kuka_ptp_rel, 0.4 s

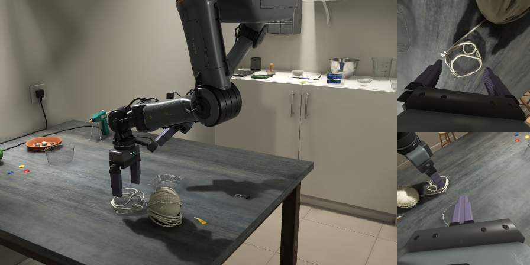R joints 37 43 -106 103 11 -16 -137, 330 -18 145, 37 69 -62, 88 -47 0, 0. L joints -19 0 -14 98 27 -79 -4, 300 194 66, 0 2 -100, -17 99 1, 94. Torso joints 608. Base. Camera -529 1090 592, 51 -81 -29, -85 -53 -2

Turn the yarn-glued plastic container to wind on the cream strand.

L: PTP_REL {A1 -0.14, A2 0.64, A3 -0.58, A4 1.16, A5 0.48, A6 -1.00, A7 0.20}
